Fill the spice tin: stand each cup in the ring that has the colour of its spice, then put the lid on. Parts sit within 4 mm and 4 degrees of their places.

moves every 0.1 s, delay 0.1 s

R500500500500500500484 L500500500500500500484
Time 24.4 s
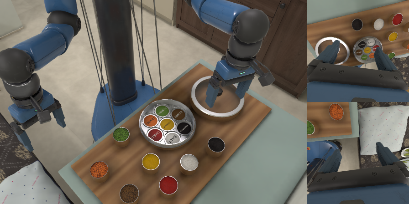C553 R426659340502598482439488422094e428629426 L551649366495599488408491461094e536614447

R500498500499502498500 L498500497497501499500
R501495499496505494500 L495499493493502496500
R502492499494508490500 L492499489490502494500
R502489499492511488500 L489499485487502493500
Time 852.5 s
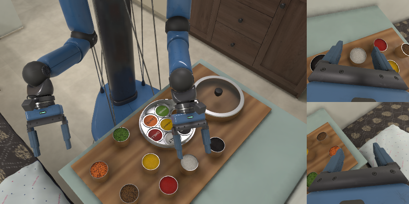C553 R427675336522559422404500472078e431666455 L531683338518558420402500478078e523660464

L500500500
hold
L500503499
L501509496
L501513494
L501513494
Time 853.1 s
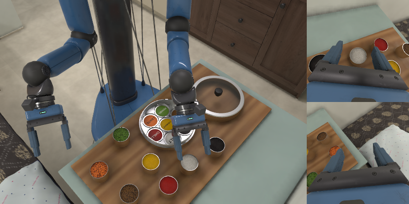C553 R427675336522559422404500472078e431666455 L531685337518558420402500478078e523660463

L501511495
L501507496
L501504498500500500467
L500503499
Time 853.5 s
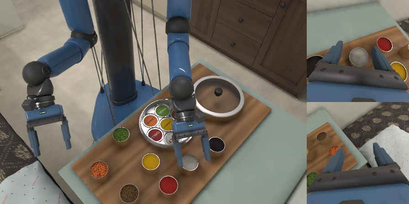C553 R427675336522559422404500472078e431666455 L532690335518558420402500478078e523659462

hold
hold
hold
hold
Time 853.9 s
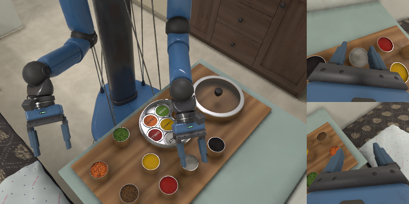C553 R427675336522559422404500472078e431666455 L532691334518558420402500478050e523659461

hold
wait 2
L500492500
L500484501500500500533
L499478504
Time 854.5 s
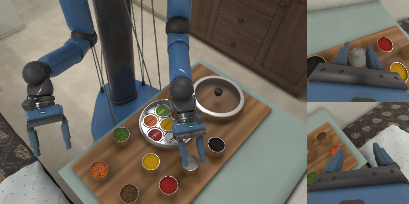C553 R427675336522559422404500472078e431666455 L532690334518558420402500478045e523659461

L499478508
L499489508
L499501506
L499504503
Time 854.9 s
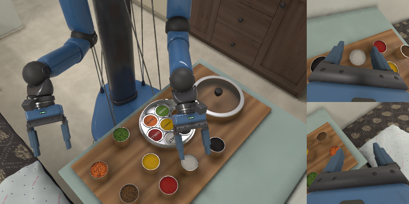C553 R427675336522559422404500472078e431666455 L531682337518558420402500478078e523659463

hold
L500501500
hold
L500501500
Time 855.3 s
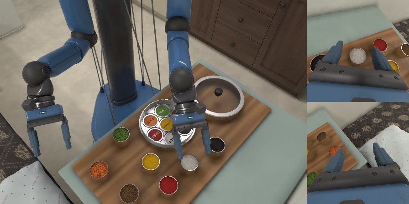C553 R427675336522559422404500472078e431666455 L531683338518558420402500478078e523660464

L501506498
L501512495
L501513494
L501512494
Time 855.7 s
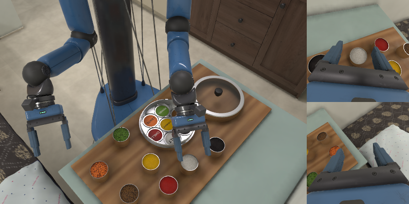C553 R427675336522559422404500472078e431666455 L531686337518558420402500478078e523659463

L501509496
L501506498500500500467
L500503499
L500502499
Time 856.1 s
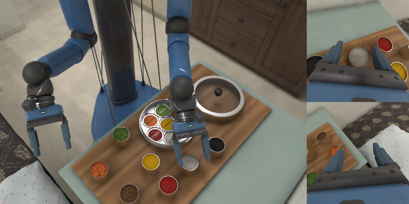C553 R427675336522559422404500472078e431666455 L532690335518558420402500478078e523659462

hold
hold
hold
hold
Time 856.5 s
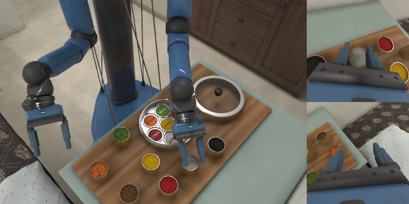C553 R427675336522559422404500472078e431666455 L532691334518558420402500478045e523659461

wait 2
L500492500
L500484501500500500533
L499478504
L498478508
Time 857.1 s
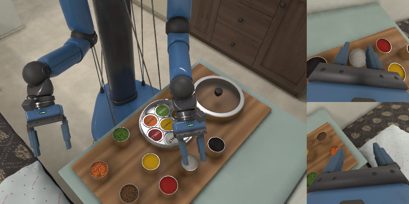C553 R427675336522559422404500472078e431666455 L532688335518558420402500478045e523659461

L498489508
L499501506
L500504503
L500502501
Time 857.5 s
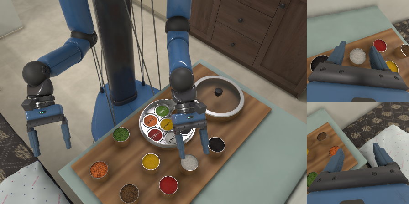C553 R427675336522559422404500472078e431666455 L531682337518558420402500478064e523660464

hold
hold
hold
hold
L500506497
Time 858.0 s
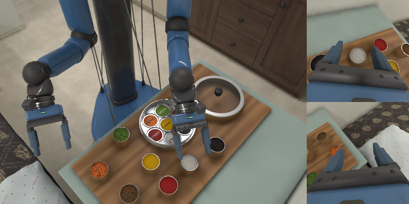C553 R427675336522559422404500472078e431666455 L531683338518558420402500478078e523660464

L501513494
L501514493
L501512495
L501509496
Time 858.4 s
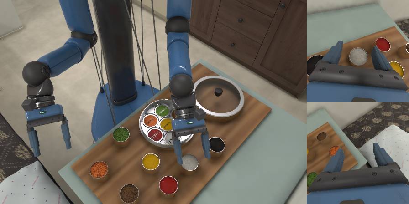C553 R427675336522559422404500472078e431666455 L531688336518558420402500478078e523659462

L501506497500500500467
hold
L500502500
L500501500
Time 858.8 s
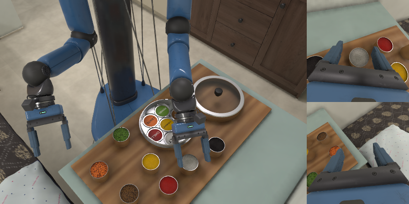C553 R427675336522559422404500472078e431666455 L532691335518558420402500478070e523659461

hold
hold
hold
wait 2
L500492500
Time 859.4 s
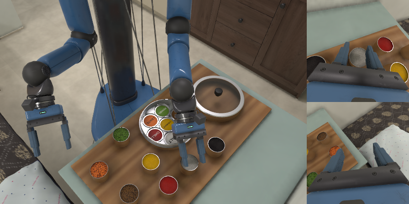C553 R427675336522559422404500472078e431666455 L532691334518558420402500478045e523659461

L500484501500500500533
L499478504
L498478508
L498489508
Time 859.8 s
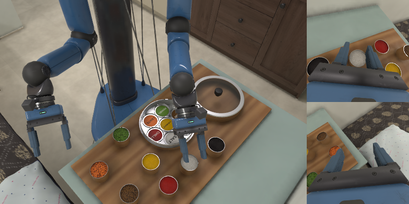C553 R427675336522559422404500472078e431666455 L532684336518558420402500478045e523659462

L499502506
L500504503
L500502501
hold
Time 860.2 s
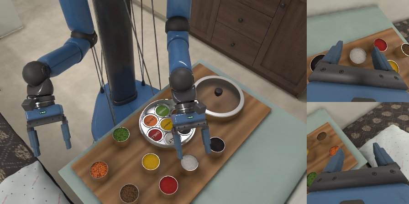C553 R427675336522559422404500472078e431666455 L531683338518558420402500478078e523660464

hold
L501506498
L501512495
L501514493
L501513494
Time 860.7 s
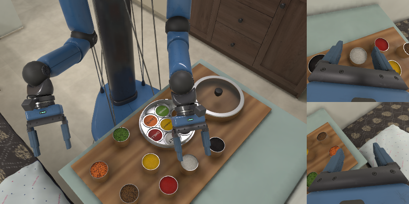C553 R427675336522559422404500472078e431666455 L531686337518558420402500478078e523659463

L501509496
L501505498500500500467
L500503499
L500502499
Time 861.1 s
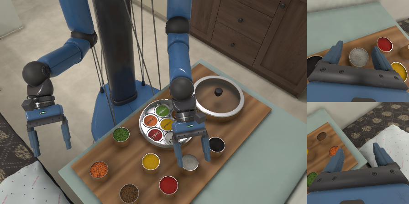C553 R427675336522559422404500472078e431666455 L532690335518558420402500478078e523659461

hold
L500500500
hold
hold
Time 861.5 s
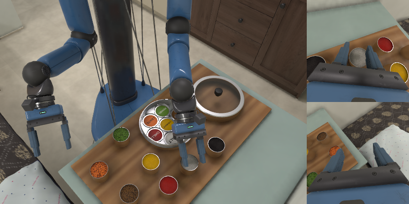C553 R427675336522559422404500472078e431666455 L532691334518558420402500478045e523659461

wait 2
L500492500
L500484501500500500533
L499478505
L499478508
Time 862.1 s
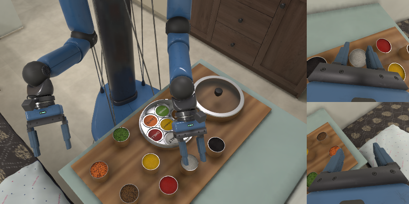C553 R427675336522559422404500472078e431666455 L532688335518558420402500478045e523659461

L499489508
L499501506
L499504503
hold
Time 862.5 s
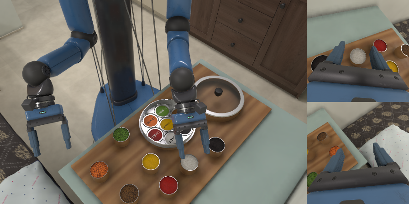C553 R427675336522559422404500472078e431666455 L531683338518558421402500478075e523660464

L500501500
hold
hold
hold
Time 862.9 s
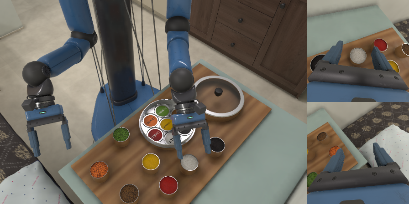C553 R427675336522559422404500472078e431666455 L531683338518558420402500478078e523660464

L500506497
L501512494
L501514494
L501512495
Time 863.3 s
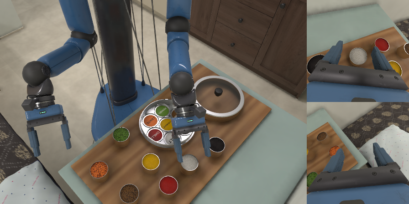C553 R427675336522559422404500472078e431666455 L532687336518558421402500478078e523659463

L501509496
L501506497500500500467
L500503498
L500502499
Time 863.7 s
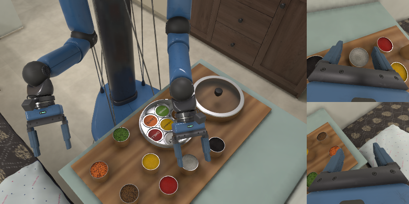C553 R427675336522559422404500472078e431666455 L532690335518558421402500478078e523659461

hold
hold
hold
hold
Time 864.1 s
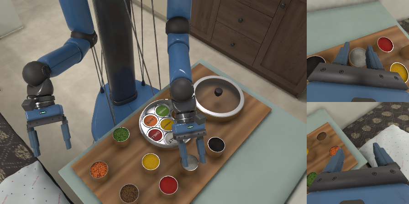C553 R427675336522559422404500472078e431666455 L532691334518558421402500478045e523659461

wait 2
L500492500
L500484501500500500533
L499478505
L499478508
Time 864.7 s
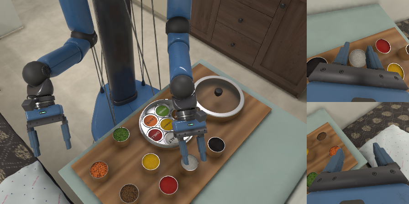C553 R427675336522559422404500472078e431666455 L532686335518558421402500478045e523659461

L498489508
L499502506
hold
L500502501
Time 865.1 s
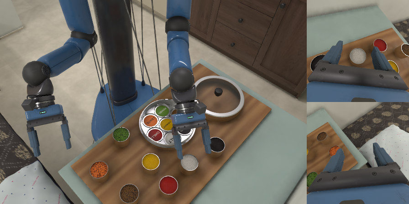C553 R427675336522559422404500472078e431666455 L531683338518558421402500478078e523660463

hold
hold
L500506497
L501512494
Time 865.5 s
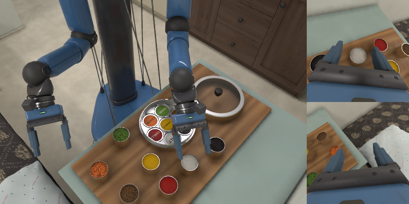C553 R427675336522559422404500472078e431666455 L531683338518558420402500478078e523660464

L501514494
L501512495
L501509496
L501506497499500499467
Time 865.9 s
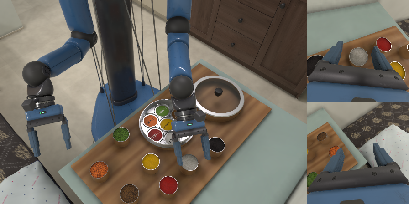C553 R427675336522559422404500472078e431666455 L532689335518558421402500478078e523659462

L500503499
L499502500500500500500
hold
hold
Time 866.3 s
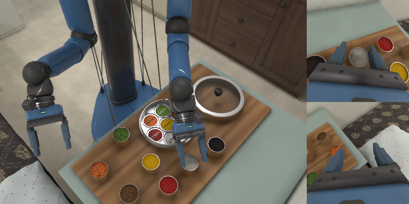C553 R427675336522559422404500472078e431666455 L532691335518558420402500478053e523659461

hold
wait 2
L500492500
L500484501500500500533
L500478504
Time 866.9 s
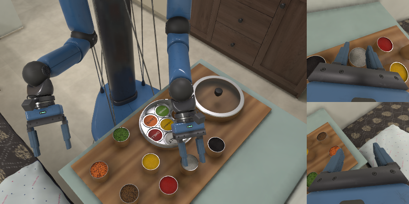C553 R427675336522559422404500472078e431666455 L532690335518557420402500478045e523659461

L499478507
L499489508
L499501507
L499504503
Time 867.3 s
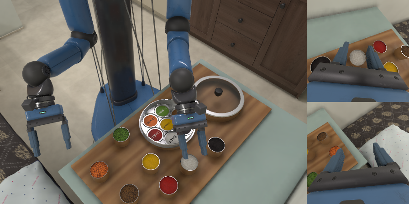C553 R427675336522559422404500472078e431666455 L531682337518557420402500478049e523659463

L500502501
L500501500
hold
hold
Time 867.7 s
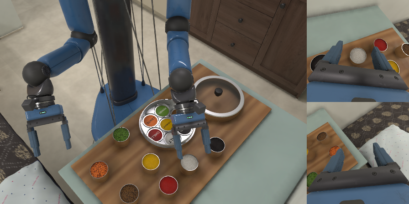C553 R427675336522559422404500472078e431666455 L531683338518558420402500478078e523660464

hold
L501506497
L501512495
L502514494
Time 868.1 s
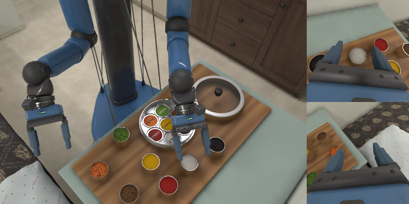C553 R427675336522559422404500472078e431666455 L531685337518558420402500478078e523660464

L501512494
L501509496
L500506497500500500467
L500503499
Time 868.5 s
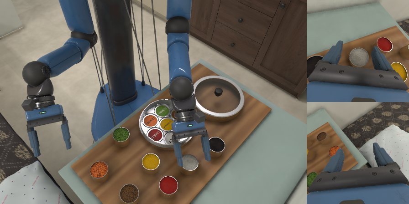C553 R427675336522559422404500472078e431666455 L532690335518558420402500478078e523659462

L500502499
hold
hold
hold
